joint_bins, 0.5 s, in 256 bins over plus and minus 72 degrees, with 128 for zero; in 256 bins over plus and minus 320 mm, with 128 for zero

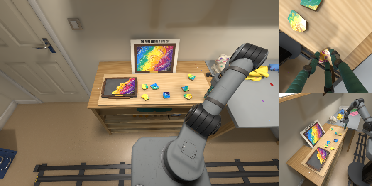R joints 35 8 50 91 -12 46 46, 495 -373 73, 0 0 -100, 98 -17 0, 37. Torso joints 810. Base. Camera 12 166 813, 58 -2 -82, -3 -100 0

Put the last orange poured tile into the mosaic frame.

118 117 118 143 130 123 104 62 128 128 128 128
